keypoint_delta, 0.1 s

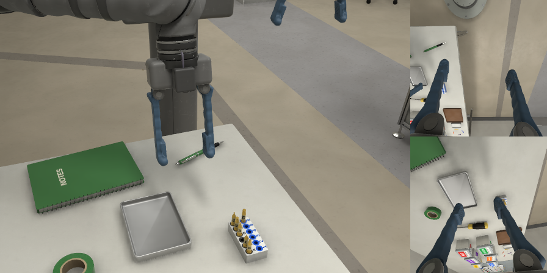R -27 416 569, 7 97 -24, 96 0 28, 66. L 217 261 827, 0 100 0, 98 0 18, 124. Camera 552, 1 56 83, 100 -2 0

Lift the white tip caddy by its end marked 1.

R546528464510495479508494485 L500500500500500500500500500
